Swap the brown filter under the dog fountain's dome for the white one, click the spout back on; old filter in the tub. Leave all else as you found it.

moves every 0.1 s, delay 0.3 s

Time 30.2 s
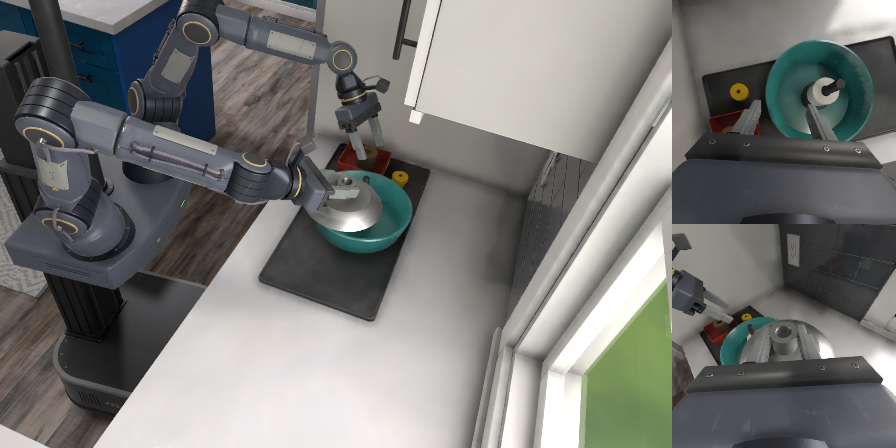C545 R533679458579538549553500415037e413634428 L551702516543585470443500418065e449639533

R516511549501489500500 L519539518500495500500
R513508538501492499500 L511534508500497499500
R508505527500495499500 L505525502
R503502514 L501512499
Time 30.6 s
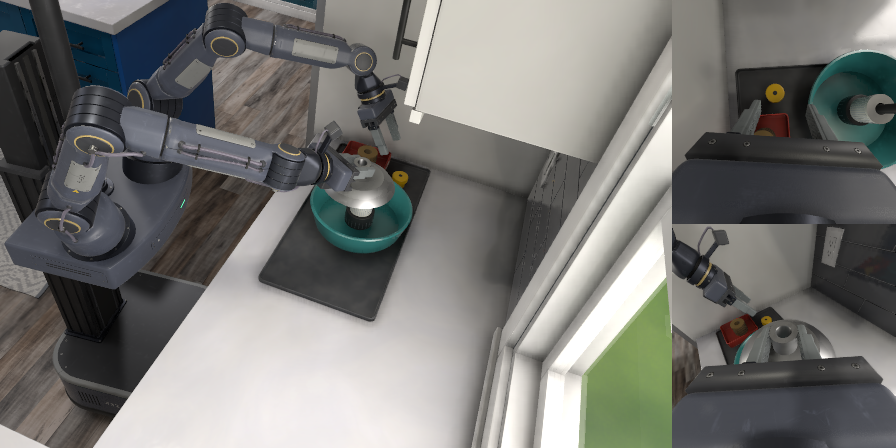C545 R541685481569538561566500425037e428639433 L563713530545586476454500411065e461647535

R500499504500499500500 L499504499
hold
hold
hold
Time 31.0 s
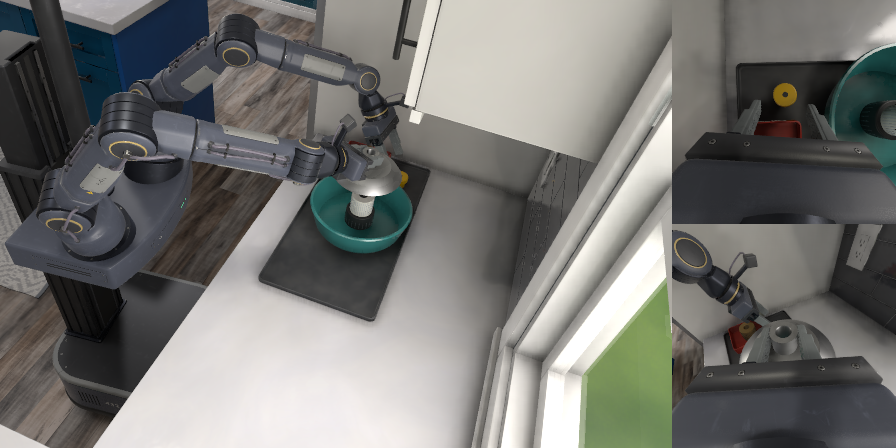C545 R545687491565538566571500429037e433642436 L566722531547585477456500410065e463650534

hold
R498499499 L499498499
hold
R499499499
hold
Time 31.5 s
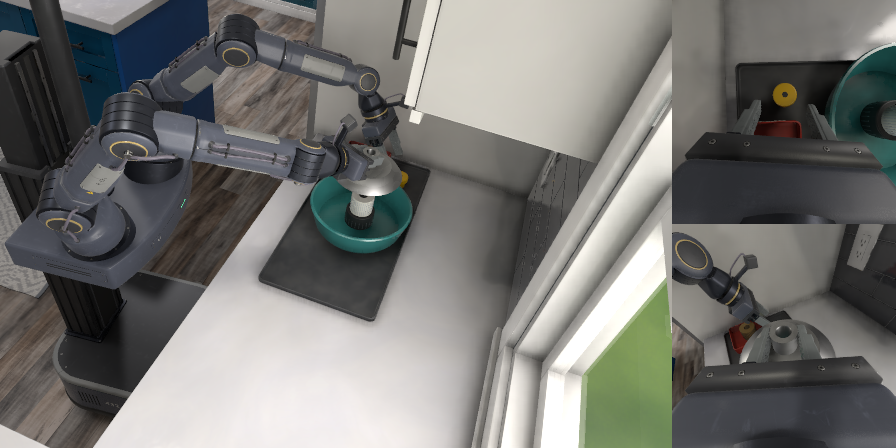C545 R545687490565538566571500430037e433642436 L566722531547585477456500410065e463650534

hold
hold
R498509500 L502506497
R498519500 L506515495
R499522500 L511523494
